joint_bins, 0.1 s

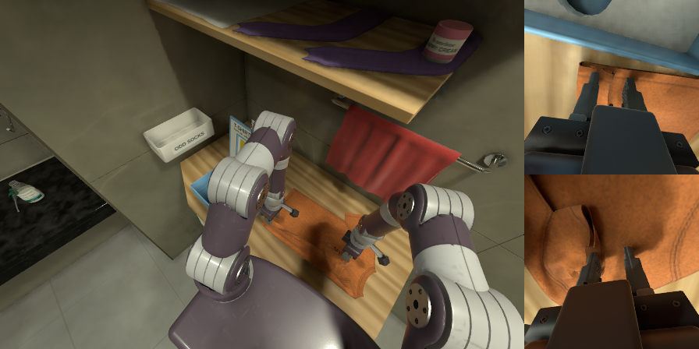R joints -19 46 33 89 0 13 -65, 407 -72 874, -1 0 -100, 99 -12 -1, 35. L joints 10 41 38 102 3 0 71, 360 241 873, 1 0 -100, 99 -10 1, 35. Torso joints 826. Base. Head 35 52. Camera 4 44 1695, 50 35 -79, 57 -82 0

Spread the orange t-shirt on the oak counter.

129 130 125 124 128 132 127 94 125 151 86 149 162 125 97 94 128 128 128 128 128 128
